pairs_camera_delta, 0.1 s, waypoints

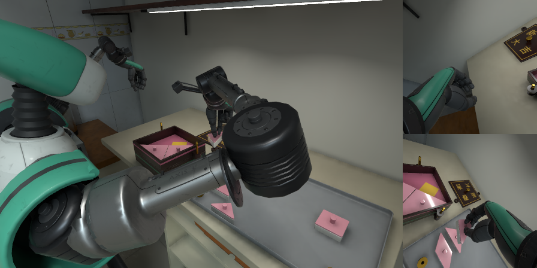R 46 -7 763, 4 90 44, 27 -43 86, 6, tips 15 37 124, 23 57 125, 6 57 125, -10 42 57, -21 42 52. L -286 -212 1059, 4 89 46, -60 39 -70, 18, tips 15 -30 124, 21 -63 125, 4 -63 125, -12 -64 121, -28 -65 109. Base. Camera 529, -3 -89 -46

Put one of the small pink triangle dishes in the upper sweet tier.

R: position x=-27 y=-19 z=+43 rotation rx=-0.4 ry=-19.3 rz=-9.4 grip=-6 thumb thumb_x=+1 thumb_y=+7 thumb_z=-2 index index_x=-1 index_y=-4 index_z=-1 middle middle_x=+1 middle_y=-3 middle_z=-2 ring ring_x=+0 ring_y=+0 ring_z=+0 little little_x=+1 little_y=-1 little_z=+1 | L: position x=+1 y=-1 z=+1 rotation rx=+0.0 ry=+0.5 rz=+0.2 thumb thumb_x=+0 thumb_y=+1 thumb_z=+0 index index_x=+0 index_y=+0 index_z=+0 middle middle_x=-1 middle_y=-1 middle_z=+0 ring ring_x=+0 ring_y=+1 ring_z=+0 little little_x=+0 little_y=+0 little_z=+0 | base forward=+0 left=+0 turn_left=+0.0
